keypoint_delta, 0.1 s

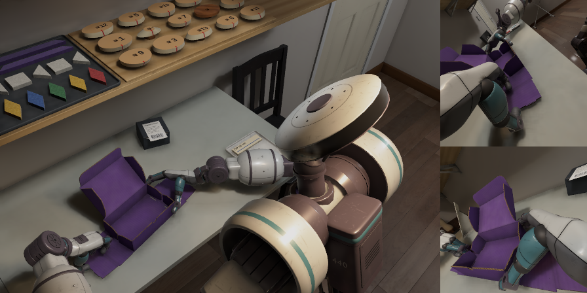R -145 1249 992, -55 47 -69, -79 -2 61, 119, tips 20 -23 146, 30 136 147, 7 136 152. L -329 1275 740, 4 100 8, -59 9 -80, 33, tips 24 -20 136, 24 -92 135, 9 -54 93. Base. Camera 2087, 5 69 72, 100 -7 0

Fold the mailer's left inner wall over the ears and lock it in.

R497503497502499499502504500t500520505i499479505m498485502 L502489502517498522498498496t501495497i500501500m500500499 B500500500
